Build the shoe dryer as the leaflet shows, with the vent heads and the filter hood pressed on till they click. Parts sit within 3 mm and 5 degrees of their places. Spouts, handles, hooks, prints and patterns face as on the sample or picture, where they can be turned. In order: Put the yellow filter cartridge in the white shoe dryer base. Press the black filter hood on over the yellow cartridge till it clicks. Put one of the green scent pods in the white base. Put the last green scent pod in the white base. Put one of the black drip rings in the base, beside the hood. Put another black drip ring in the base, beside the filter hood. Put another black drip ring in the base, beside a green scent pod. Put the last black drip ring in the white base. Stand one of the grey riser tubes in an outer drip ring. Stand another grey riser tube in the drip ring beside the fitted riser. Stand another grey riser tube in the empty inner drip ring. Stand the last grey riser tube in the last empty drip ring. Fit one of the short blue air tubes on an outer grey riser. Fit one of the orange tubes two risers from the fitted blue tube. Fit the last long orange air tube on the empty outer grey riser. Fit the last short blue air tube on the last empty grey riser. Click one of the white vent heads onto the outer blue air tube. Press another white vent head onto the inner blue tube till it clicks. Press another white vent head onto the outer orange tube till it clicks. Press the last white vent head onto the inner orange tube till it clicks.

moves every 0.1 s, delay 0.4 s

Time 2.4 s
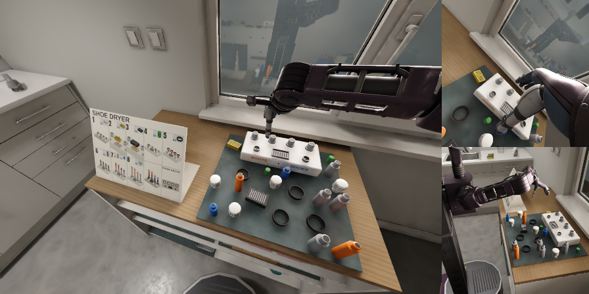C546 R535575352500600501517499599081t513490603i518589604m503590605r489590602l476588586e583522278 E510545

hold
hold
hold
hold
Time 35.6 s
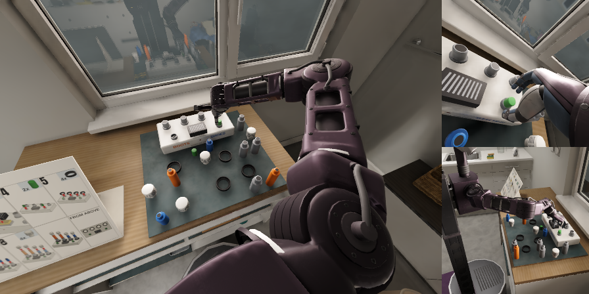C552 R490610377498600505493495600046t512510605i520569605m505568605r491534552l482533547e556544329 E463551

R473531465505492500500r500500502l500500501
R482530475504495500500
R490525485502497500500
R496515493e488509501
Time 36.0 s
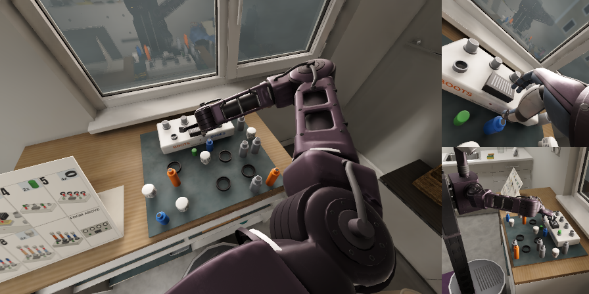C552 R477615361495599516478483596046t512510605i520568606m505568605r491534554l482533549e546548332 E463551

hold
hold
hold
hold
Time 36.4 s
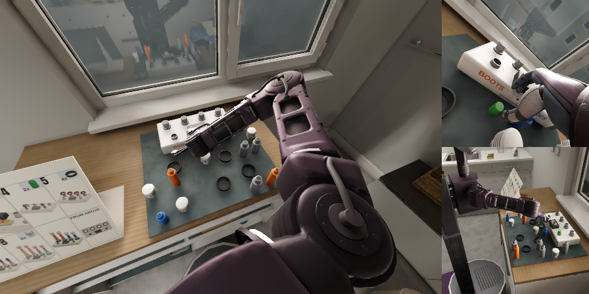C552 R470626353494598520471479594046t512510605i520568606m505568605r491534555l482533549e539554333 E463551

R500510498t500505500i500495500m500495500l501499501
R500520498
R500523498i500495500m500495500
R501519498t500504500i500494500m500495500
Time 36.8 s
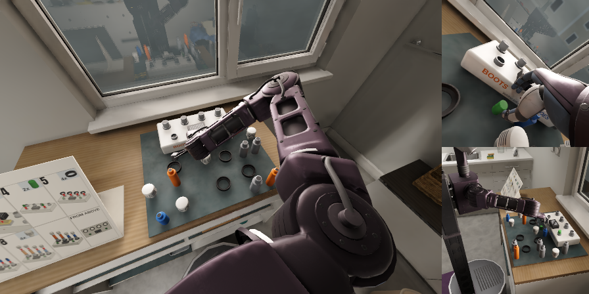C552 R470626353494598520472479594046t512510605i520568606m505568605r491534555l481533549e538554333 E463551

R501511498t500505500i500494500m500495500
R500505498i500494500m500495500
Rt500505500i500494500m500495500
Rt500505500i500494500m500495500
